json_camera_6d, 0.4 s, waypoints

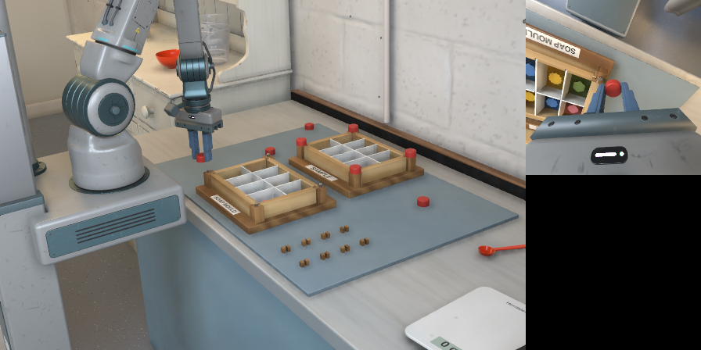R -150 -50 1765, 6 91 40, -85 -17 51, 27. Base. Camera 742, -5 -92 -39
{"arm": {"position": [-0.150, -0.050, 1.765], "rotation": [-0.531, 0.369, -0.763, -0.846, -0.171, 0.505], "gripper": 0.027}, "base": [0.000, 0.000, 0.000]}

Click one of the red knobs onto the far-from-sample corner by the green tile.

{"arm": {"position": [-0.137, -0.037, 1.749], "rotation": [-0.498, 0.369, -0.785, -0.865, -0.151, 0.478], "gripper": 0.016}, "base": [0.000, 0.000, 0.000]}
